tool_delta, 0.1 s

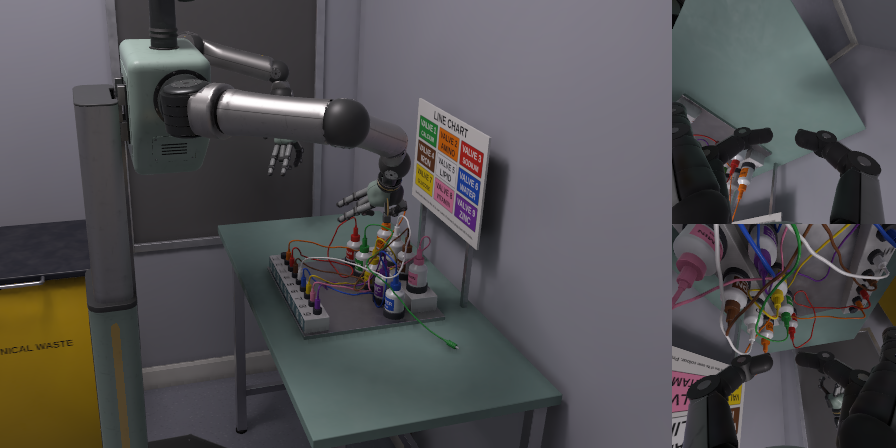R 135 734 1825, -9 80 59, -99 -3 -11, 23, tips 0 -21 129, 23 103 129, 0 20 131, -23 103 129. L -116 774 2313, 17 98 -10, 45 1 89, 22, tips 0 21 129, 23 -102 129, 0 -19 131, -23 -100 131. Base. Camera 993, 1 39 92, 100 -3 0

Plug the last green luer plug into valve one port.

R553478473489525489499t500500500m500500500 L500501500500500500499t500500500i500500501m500500500r500498498 B500500500
